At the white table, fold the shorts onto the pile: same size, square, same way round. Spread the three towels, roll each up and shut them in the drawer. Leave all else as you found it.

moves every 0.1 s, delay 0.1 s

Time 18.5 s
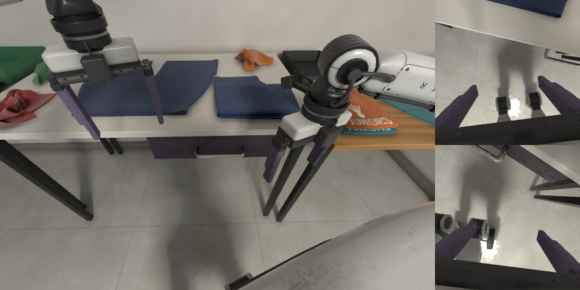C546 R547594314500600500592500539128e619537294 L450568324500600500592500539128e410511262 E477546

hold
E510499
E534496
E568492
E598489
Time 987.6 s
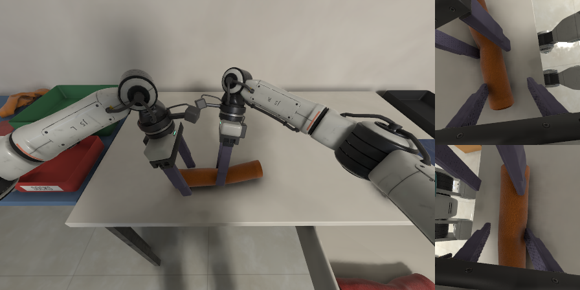C546 R502611321484589457499544590071e566556298 L481606315524597493500493400083e402561285 E500546

R500501501500501499483
R500502501501499500500
R500503500502497500474
R500503500503497500500
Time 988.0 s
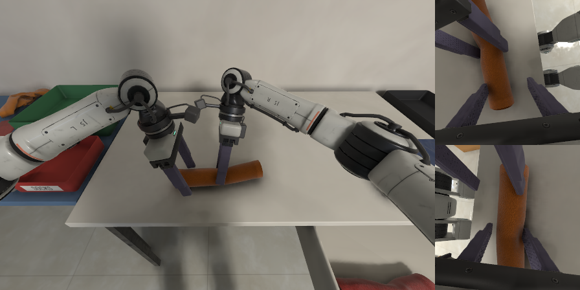C546 R502612321485589458499543591052e566556298 L481606315524597493500493400083e402561285 E500546

R500503501504497500490
R501504502504497500490
R501504501504496500497
R500504501504496501500
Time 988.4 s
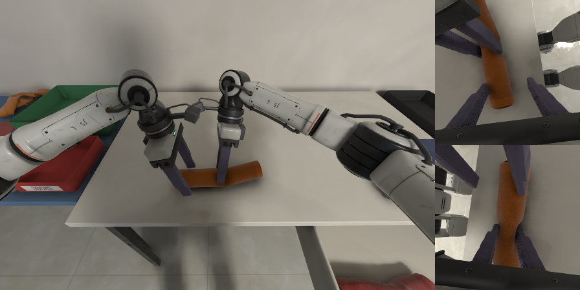C546 R502613322487592462495537593036e567556298 L481606315524597493500493400083e402561285 E500546

R500504501504497501500
R500503501503498500509
hold
hold
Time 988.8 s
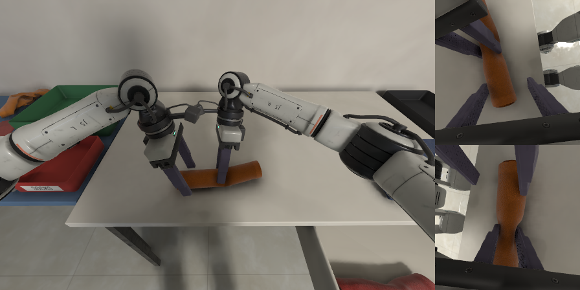C546 R502614322488593466490533594033e568557298 L481606315524597493500493400083e401561285 E500546

R500502500
hold
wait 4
R499501500 L499496502
R499500501 L498491503501500500500
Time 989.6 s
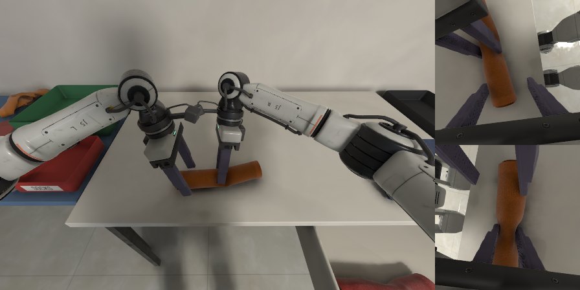C546 R502614322488593466490533594035e568556297 L481606315524597493500493400083e402561285 E500546

R499499501 L496487504
R499497500 L494485504501500499500
R499495500501499501500 L493486504501500499500
R500494500501498501500 L492487504501500499500
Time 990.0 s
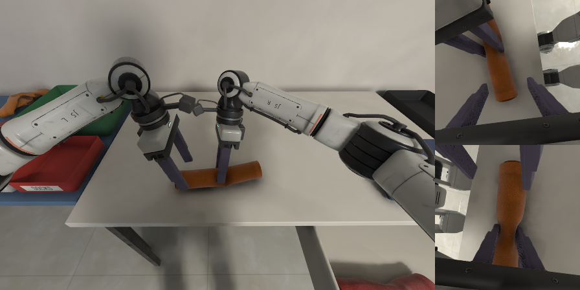C546 R502613322488593466490533594035e568556298 L479600317525597494500494400083e401559285 E500546

R501493500501496500500 L492487503501500499500
R501492500501495500500 L490488503
R501490499501495500500 L489488503500500499500
R502487499501496500500e502489502 L488489503
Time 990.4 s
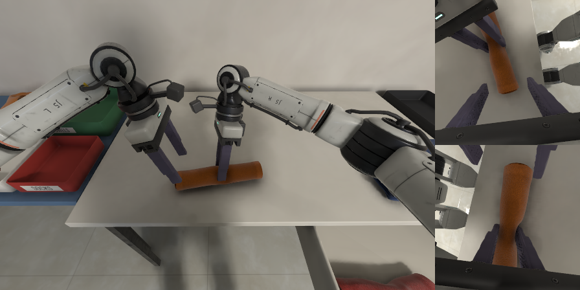C546 R502610322489594467484531594035e568554298 L475594318526596496500495400083e398557284 E500546

R503485499501496500500e503484503 L487490503
R503485499500496500500e503484502 L486490502501500499500
R504483499500495500500e502483502 L485490502
R504481499500495500500e503482501 L484491502
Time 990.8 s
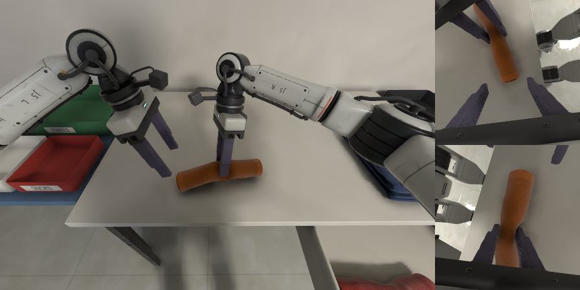C546 R503603322492594467478530593035e569548299 L469589319528596496500496400083e394554282 E500546

R504480499501496500500e503483501 L483492502500500499500
R505480499501496500500e503482501 L483493502
R504483499500496500500e503483500 L485495501
R503487500500497500500e502487500 L489496500e491493494
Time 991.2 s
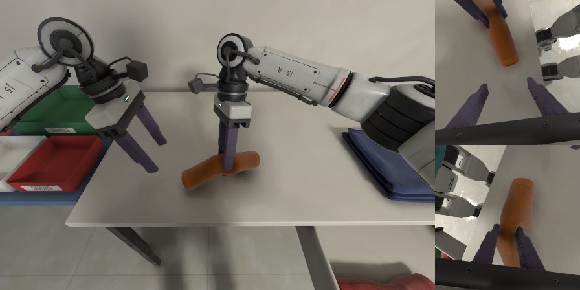C546 R506595321494595468472529592035e570541299 L462586320529596497500496400083e390553279 E500546

R501493500e500494500 L494498500
Re501498500
hold
hold
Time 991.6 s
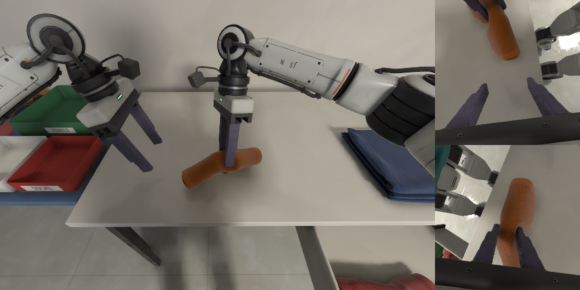C546 R506592321494595468471529591035e571538299 L460586320529596497500496400083e388551278 E500546

R500500500 L500500500
hold
hold
hold
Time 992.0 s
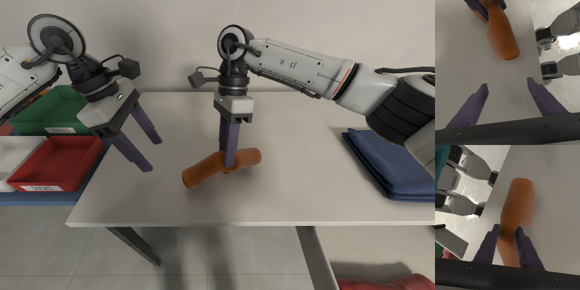C546 R506592321494595468471529591035e571538299 L460586320529596496500496400083e388551278 E500546

hold
hold
hold
hold
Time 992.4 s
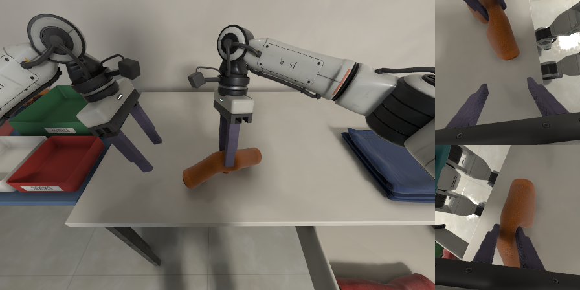C546 R506592321494595468471529591035e571538299 L460586320529596496500496400083e388551278 E500546

hold
hold
hold
hold
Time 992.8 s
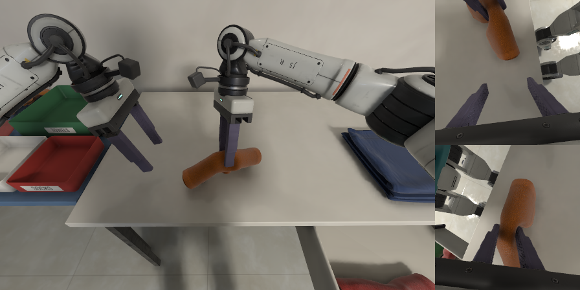C546 R506592321494595468471529591035e571538299 L460586320529596496500496400083e388551278 E500546

hold
hold
hold
hold
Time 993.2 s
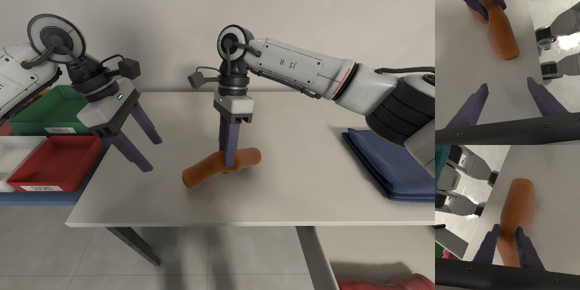C546 R506592321494595468471529591035e571538299 L460586320529596496500496400083e388551278 E500546

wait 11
R506497497500495501500e506493499 Le500501500
R513495494501490501500e512487498
R519492492501487501500e515487497
R522491491501484501500e517489496
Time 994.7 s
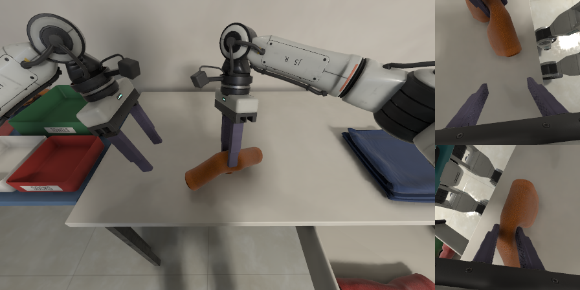C546 R509591320496595468464528589035e573535299 L460586320529596496500496400083e388551278 E500546

R523491490501483501500e518486495
R523492490501482501500e517482494
R523493490501482501500e517483493
R523494490501482501500e518490493
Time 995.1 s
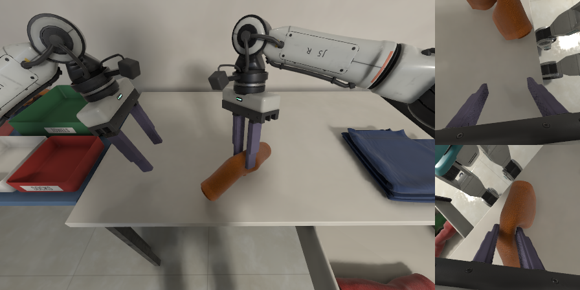C546 R519587315503595470440525576035e583527296 L460586320529596496500496400083e388551278 E500546

R523495490502482501500e518493493
R523496491501483501500e518492492
R523498491501483502500e518490491
R523500491500482502500e519493490
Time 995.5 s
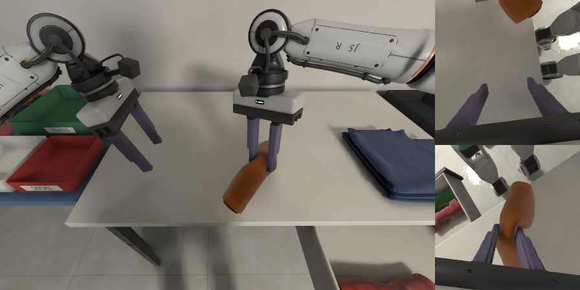C546 R528586312508596474423523560035e589524294 L460585320529596496500496400083e388551278 E500546

R523500491500482502500
R522500491500483501500
R522500491501483501500
R523500492500482502500
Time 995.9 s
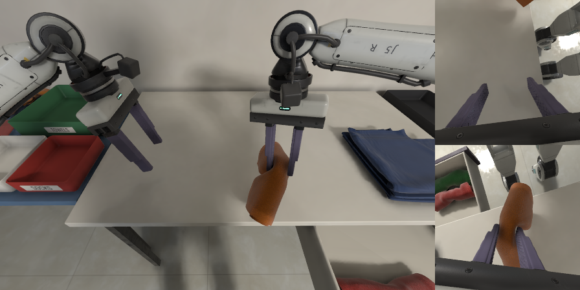C546 R538585308512597477409520538035e597523289 L460585320529596496500496400083e388551278 E500546

R523500492500482502500e519497487
R522500491500483502500e519492485
R522500491500483502500e520495484
R522501491500482502500
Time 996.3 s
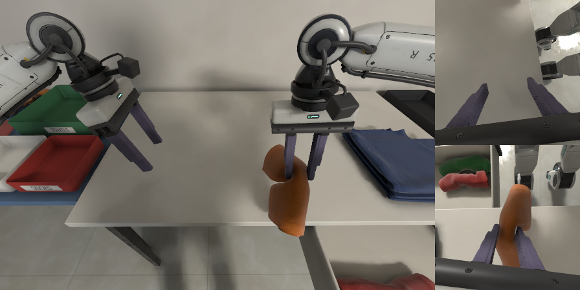C546 R548586304514597482402517512035e606522283 L460585320529596496500496400083e388551278 E500546

R522501492500482502500
R522500491500483501500
R523501490500483501500
R522501490500482502500
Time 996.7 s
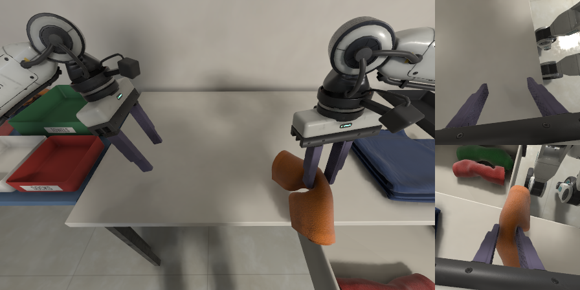C546 R558586300516598486402514486035e615523276 L460585320529596496500496400083e388551278 E500546

R522501489499482502500
R522501489498483501500
R522502488498483501500
R522503488498482502500
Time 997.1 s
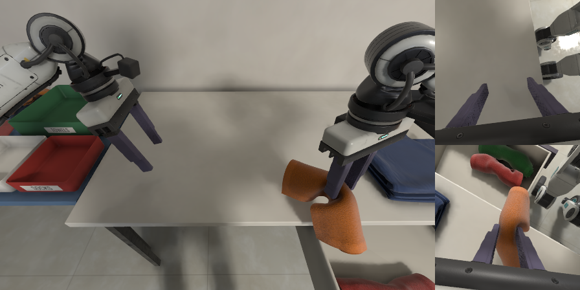C546 R568586295516598490409511460035e623526268 L460585320529596496500496400083e388551278 E500546

R522503488499482502500
R522503488499483502500
R522503488498483501500
R522504488498482501500
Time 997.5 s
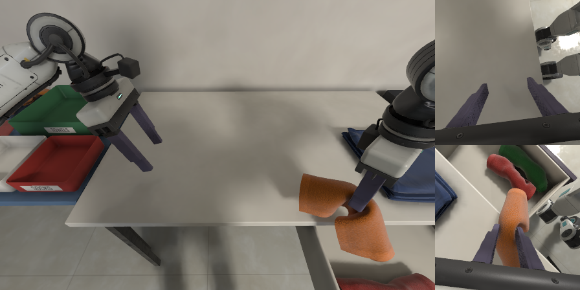C546 R578588290516598492424507435035e632530254 L460585320529596496500496400083e388551278 E500546

R521504488499482502500
R522504488499483502500
R522505489498483501500
R521507491499482501500
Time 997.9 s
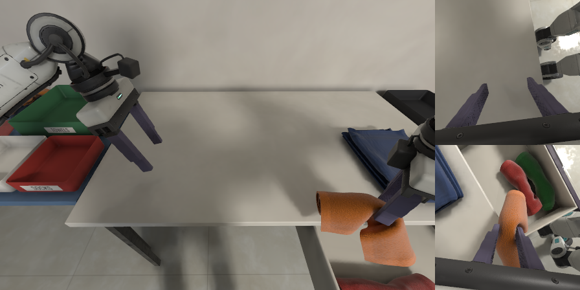C546 R588590284515599495444504417035e637534240 L460585320529596496500496400083e388551278 E500546

R520509491499482500500
R521511491499482500500
R521515491499482500500
R521517492500482500500
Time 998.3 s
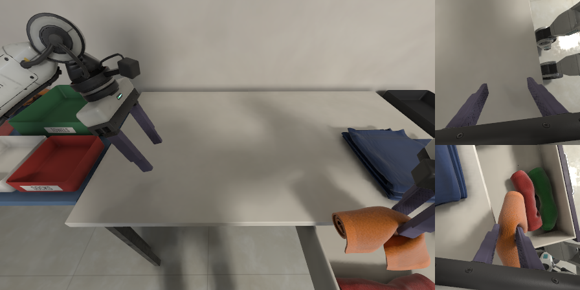C546 R596594281515599497465503406035e638537230 L460585320529596496500496400083e388551278 E500546

R520519492500482500500
R519520492499483500500
R516517494499486500500
R512512496500490500500
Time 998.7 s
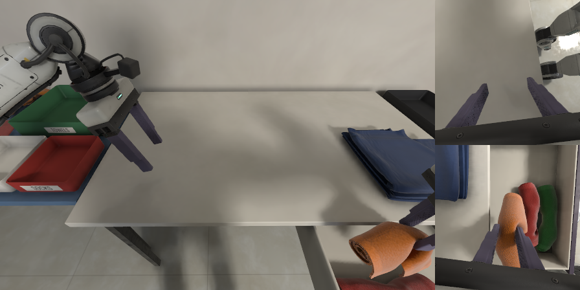C546 R605602278515599500491502400035e638539216 L460585320529596496500496400083e388551278 E500546

R506506498500494499500
hold
R500500500500500500500
hold
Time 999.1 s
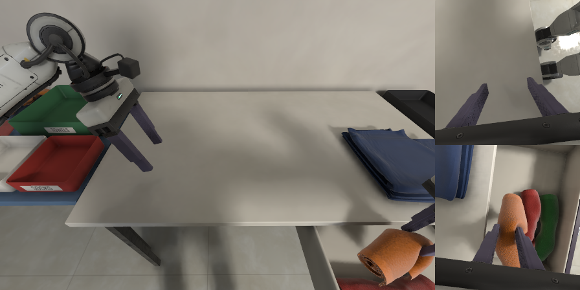C546 R608605276515599502501502400035e638539212 L460585320529596496500496400083e388551278 E500546

hold
hold
hold
hold
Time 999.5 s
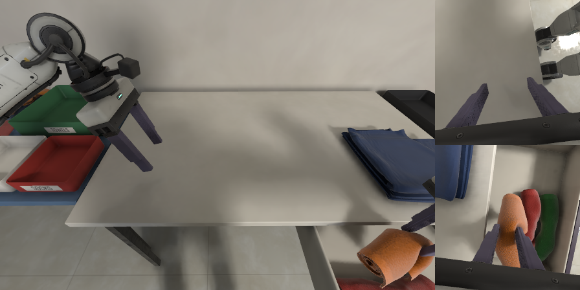C546 R608605276515599502500502400035e638540212 L460585320529596496500496400083e388551278 E500546

hold
hold
hold
hold
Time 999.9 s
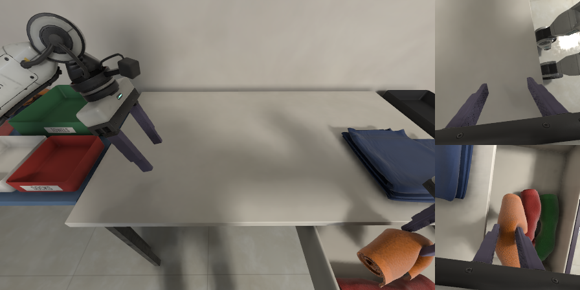C546 R608605276515599502500502400035e638540212 L460585320529596496500496400083e388551278 E500546

hold
hold
hold
hold
